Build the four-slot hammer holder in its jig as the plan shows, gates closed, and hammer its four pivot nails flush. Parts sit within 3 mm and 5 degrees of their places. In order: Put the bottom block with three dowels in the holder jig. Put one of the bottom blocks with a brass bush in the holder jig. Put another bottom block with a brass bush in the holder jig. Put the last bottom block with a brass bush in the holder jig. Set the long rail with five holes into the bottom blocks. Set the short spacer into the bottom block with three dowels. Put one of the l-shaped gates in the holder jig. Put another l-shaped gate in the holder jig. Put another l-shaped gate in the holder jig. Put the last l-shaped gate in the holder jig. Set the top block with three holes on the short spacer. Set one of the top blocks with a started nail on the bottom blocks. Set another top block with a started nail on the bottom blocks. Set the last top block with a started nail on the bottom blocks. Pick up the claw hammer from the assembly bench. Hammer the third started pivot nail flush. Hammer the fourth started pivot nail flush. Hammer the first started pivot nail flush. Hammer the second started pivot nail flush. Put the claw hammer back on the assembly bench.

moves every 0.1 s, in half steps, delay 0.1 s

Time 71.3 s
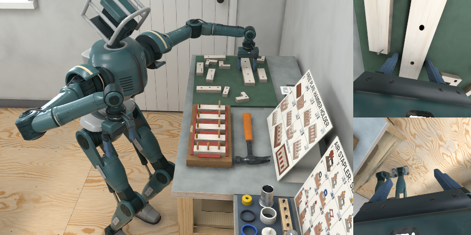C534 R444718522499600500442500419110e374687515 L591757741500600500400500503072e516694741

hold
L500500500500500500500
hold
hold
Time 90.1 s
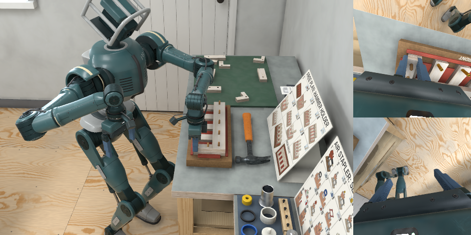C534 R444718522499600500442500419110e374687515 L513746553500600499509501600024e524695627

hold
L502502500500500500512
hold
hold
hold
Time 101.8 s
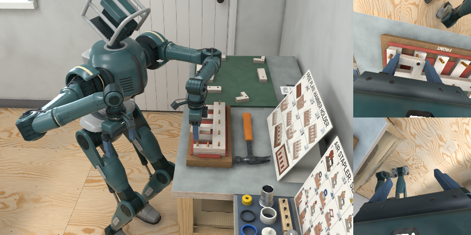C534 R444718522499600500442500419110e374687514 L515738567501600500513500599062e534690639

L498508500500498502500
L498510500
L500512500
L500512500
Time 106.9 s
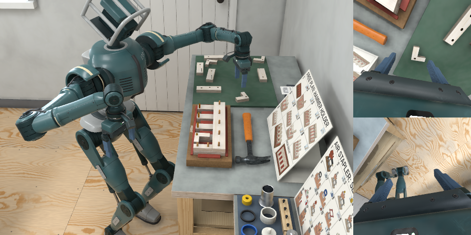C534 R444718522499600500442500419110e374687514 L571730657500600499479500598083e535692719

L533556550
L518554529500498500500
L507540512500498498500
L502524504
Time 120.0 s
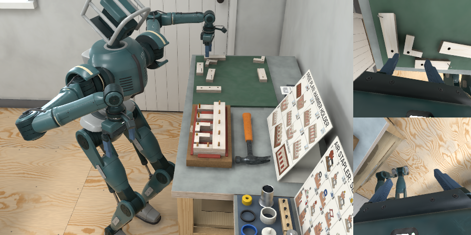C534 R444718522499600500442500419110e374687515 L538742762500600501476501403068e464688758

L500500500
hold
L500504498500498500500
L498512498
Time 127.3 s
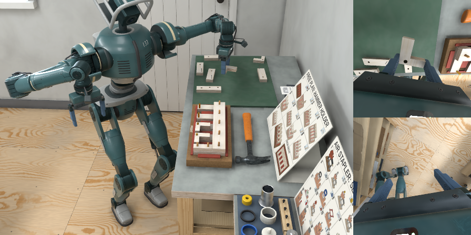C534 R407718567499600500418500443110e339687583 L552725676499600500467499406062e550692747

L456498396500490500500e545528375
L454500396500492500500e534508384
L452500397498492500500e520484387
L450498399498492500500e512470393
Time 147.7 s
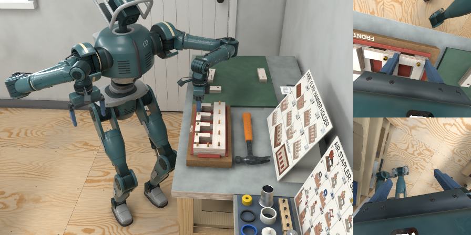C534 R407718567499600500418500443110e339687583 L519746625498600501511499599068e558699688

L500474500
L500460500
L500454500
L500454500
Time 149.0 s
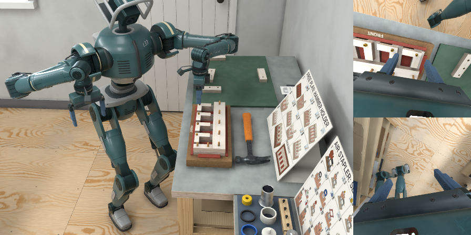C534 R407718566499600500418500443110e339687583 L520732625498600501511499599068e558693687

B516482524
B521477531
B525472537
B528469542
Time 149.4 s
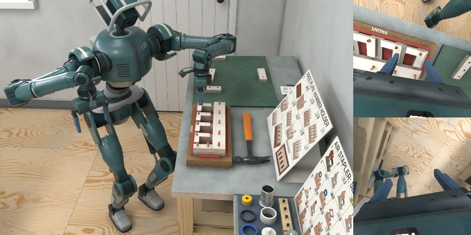C534 R414718555499600500422500437110e344687569 L521733621498600501503499600068e556693686

B531467545
B532466546
L502500500 B531466546
B529468544
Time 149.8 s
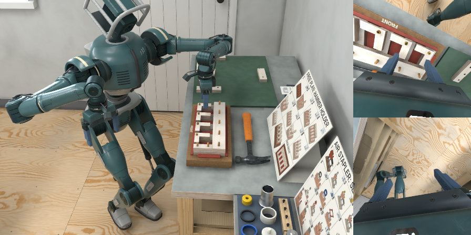C534 R429718532499600500432500426110e359687533 L526733615498600501488499599068e550693684

B527470540
B523474535
B519479528
B513486520
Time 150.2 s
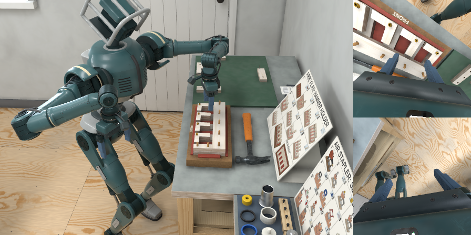C534 R442718518499600500441500420110e373687512 L529732610498600500478499597068e546693682

B507492511
hold
hold
hold
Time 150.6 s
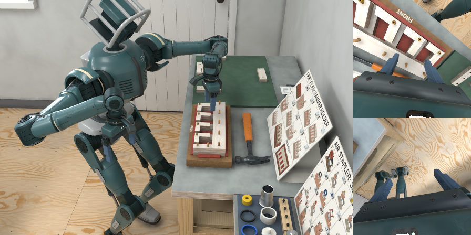C534 R445718516499600500442500418110e375687508 L530732610498600500476499597068e545693681

hold
hold
L500490502500500500490
L501480510
L502470530500504500500e496480528
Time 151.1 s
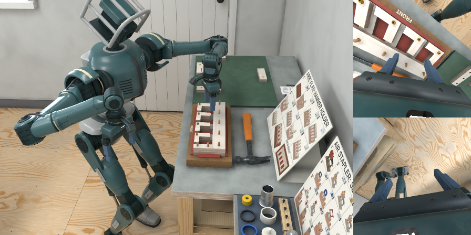C534 R445718516499600500442500418110e375687508 L530732610498600500476499597065e545693682

L501468554500506500500e489466553
L502470580500510498500e483478583
L504478600500512498500e473494596
L504488610502512500500e464504606
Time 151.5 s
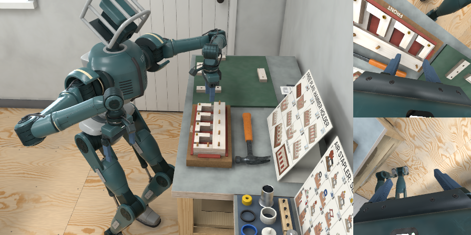C534 R445718516499600500442500418110e375688508 L531725620498600500480500598058e543688692

L504496612502512500500e452506609
L502498612502514500500
L502500612502514500500
L504502614502512500500
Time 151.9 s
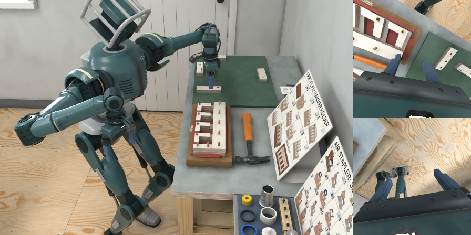C534 R445718516499600500442500418110e375687508 L532724644499600500489500599058e533689716

L504504614500512500500
L504508610502512500500
L502518610502514500500
L504536602502512500500
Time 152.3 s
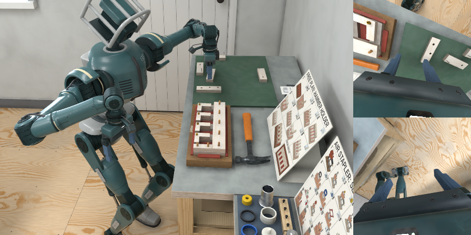C534 R445718516499600500442500418110e375687508 L533725668499600500499500600058e514692737

L503552592502510500500
L502562564502508500500
L502562538
L501548516
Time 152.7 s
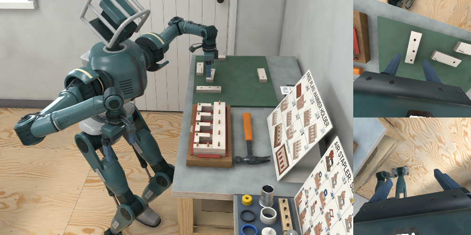C534 R445718516499600500442500418110e375687508 L533735686500600500506500600058e493693748

L500532506500502500500
hold
L500504500
hold
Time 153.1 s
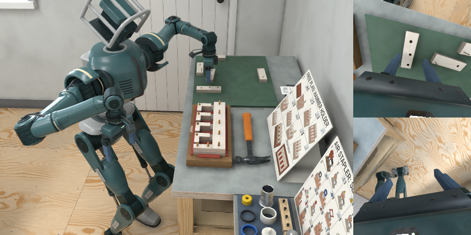C534 R445718516499600500442500418110e375687508 L533742688500600500508500600058e490692749

hold
L502506492500498498500
L503514484498496498500
L503530484
L501546490e506504500
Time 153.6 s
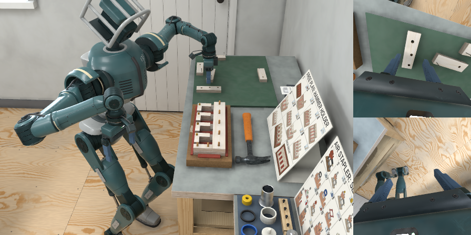C534 R445718516499600500442500418110e375687508 L534743687501600499506501600058e491692749

Re502500500 L500554496498500500500
L500550500e502504500
L500536500e502504500
L500526498e502502500
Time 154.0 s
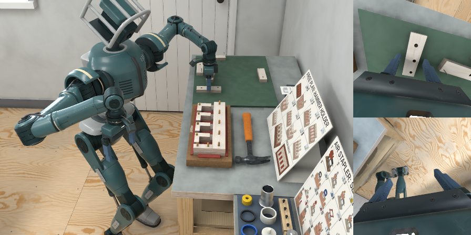C534 R445718516499600500442500418110e375687508 L534755686500600499506501600058e492692748

L500512500
hold
hold
L500500500500500500470
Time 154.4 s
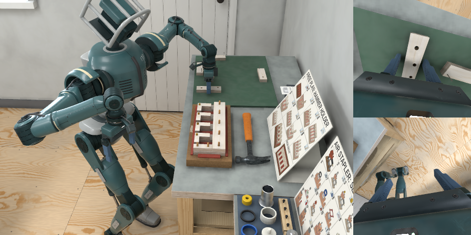C534 R445718516499600500442500418110e375687508 L534757686500600498506502600058e493692748

hold
hold
hold
hold
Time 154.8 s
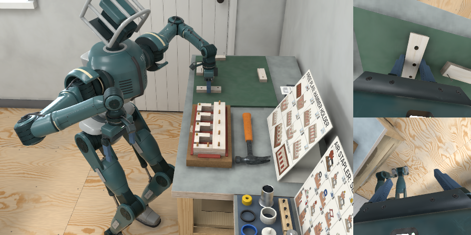C534 R445718516499600500442500418110e375687508 L534757686500600498506502600037e493692748

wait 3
L500490500
L500478500
L500456500
L500436500
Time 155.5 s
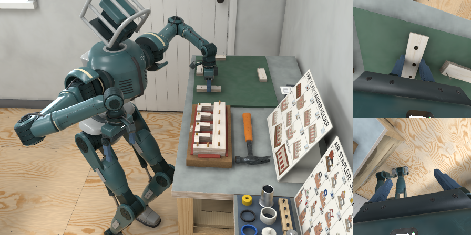C534 R445718516499600500442500418110e375687508 L534755686500600498506502600037e492692748

L500414496500496500500
L499406486500490500500
L498412462500474500500
L496426434500456500500
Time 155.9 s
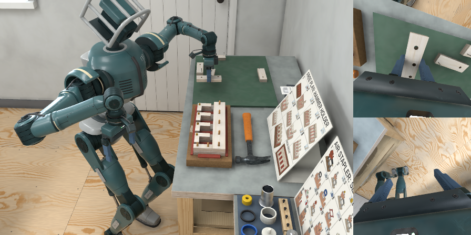C534 R445718516499600500442500418110e375687508 L534738684501600498503502600037e493692748

L497452416500444502500
L497472408498440502500
L495488406498438500500
L495496406498438500500
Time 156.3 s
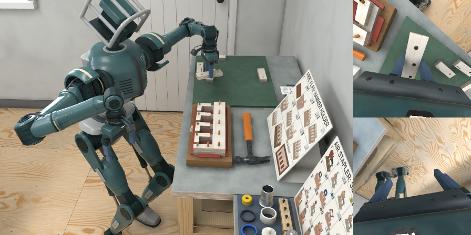C534 R445718516499600500442500418110e375687508 L533727668500600499466501594037e512692738

L495500408498438500500
L497500406498436500500e572492418
L497500408498436500500
L495498408498438500500
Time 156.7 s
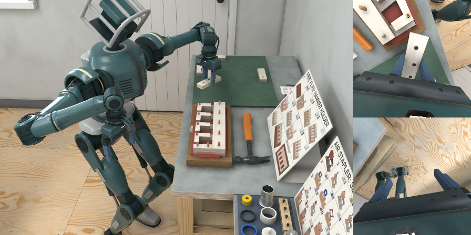C534 R445718516499600500442500418110e375687508 L532726646500600500424500565037e533691716

L495500406498438500500
L495500408498438500500
L495498408498438500500
L495498408498438500500
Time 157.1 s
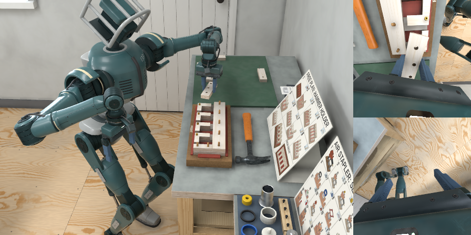C534 R445718516499600500442500418110e375687508 L530726627500600500403500525037e542689696

L495500408498438500500
L495500408498438500500e513488413
L495500408498436500500e507486413
L495500408498438500500e501488418
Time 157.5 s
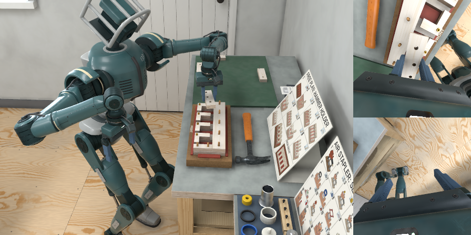C534 R445718516499600500442500418110e375687508 L529726610500600500401500486037e545687681

L495500408498438500500e495490414
L495498408498438500500e489486412
L495498410498438500500
L495500410498438500500
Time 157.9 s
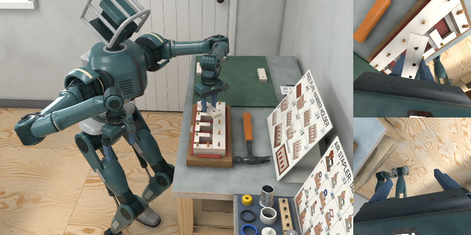C534 R445718516499600500442500418110e375687508 L528726588500600501421500439037e543684657

L495502408498438500500
L495504408500438500500
L495508410500438500500
L495516414498442500500
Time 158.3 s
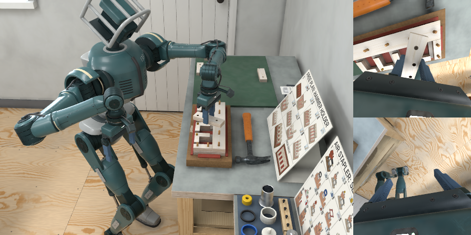C534 R445718516499600500442500418110e375687508 L527727568499600501456501410037e536683639

L496526428498452498500
L497534442500462498500
L500532466500476500500
L501524486498490500500
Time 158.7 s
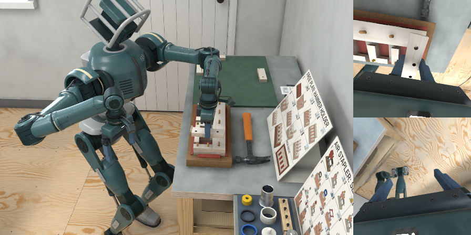C534 R445718516499600500442500418110e375687508 L526732555500600501486501401037e530685629

L502514498
hold
hold
hold
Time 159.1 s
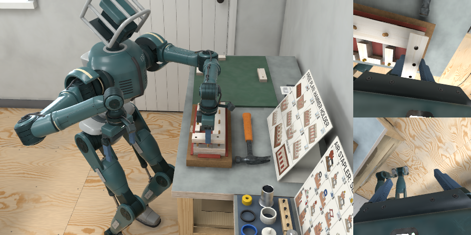C534 R445718516499600500442500418110e375687508 L526735553500600500490500400037e529687627

L502500500500498502500
L506502500
L508504498500498502500
L506506498500498502500e498498498
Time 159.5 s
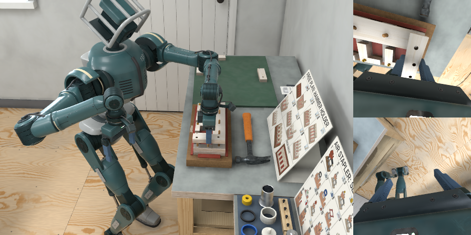C534 R445718516499600500442500418110e375687508 L527735553499600500491500400037e529687627

L502510500e500496498
L502510500e502504504
L500510500e502508504
L500512500e500506500
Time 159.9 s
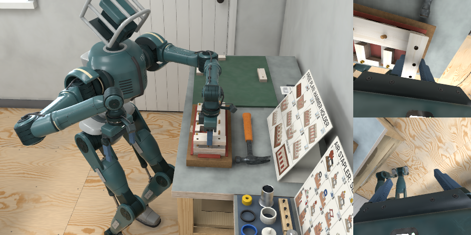C534 R445718516499600500442500418110e375687508 L527737553498600500492500400037e529687627

L500512500
L500510500
L500512500
L500512500
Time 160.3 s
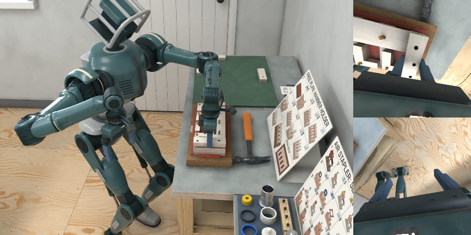C534 R445718516499600500442500418110e375687508 L527740553498600500492500400037e529689627

L500512500
L500512500
L500512500
L500516500
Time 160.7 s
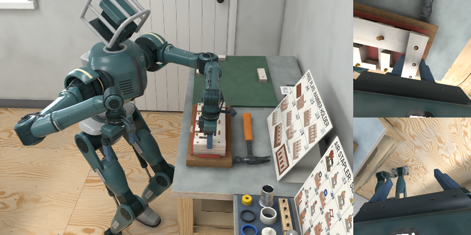C534 R445718516499600500442500418110e375687508 L527741553498600500492500400037e529690627

L500500500
hold
hold
hold
hold
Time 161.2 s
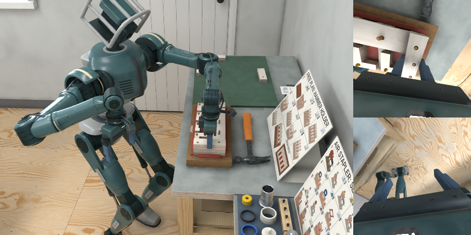C534 R445718516499600500442500418110e375687508 L527741553498600500492500400037e529690627

hold
L500500500500500500512
hold
hold
hold
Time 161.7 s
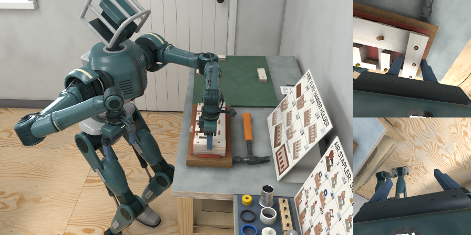C534 R445718516499600500442500418110e375687508 L527741553498600500492500400049e529690627

L500498500
L500490500
L500476502
L500456508
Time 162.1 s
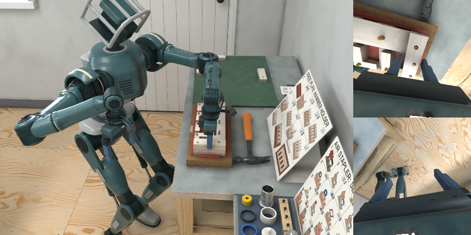C534 R445718516499600500442500418110e375687508 L527740553498600500492500400049e529690627

L503444524
L509448556
L517462587
L522478605e550490601
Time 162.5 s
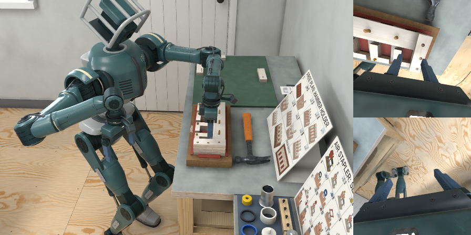C534 R445718516499600500442500418110e375687508 L528730561498600500492500400049e532685633

L522488609500498500509e544494606
L520494609e534496604
L520498611
L520500611502500500500
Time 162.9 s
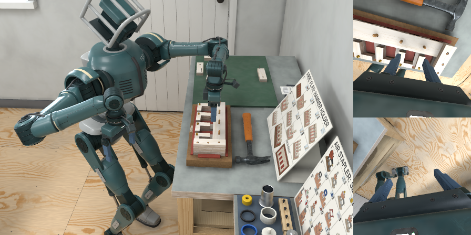C534 R445718516499600500442500418110e375687508 L533727584498600499493499400058e542684654

L520500613
L520502611
L520504611502498500500
L520502613
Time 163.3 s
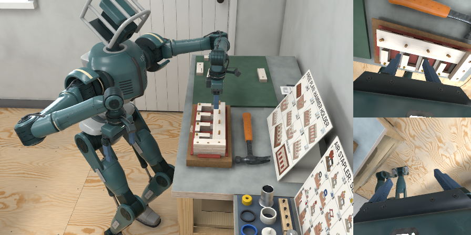C534 R445718516499600500442500418110e375688508 L537727607498600500493499400058e545686677

L518500611e476504612
L518500611
L516502611
L516502611
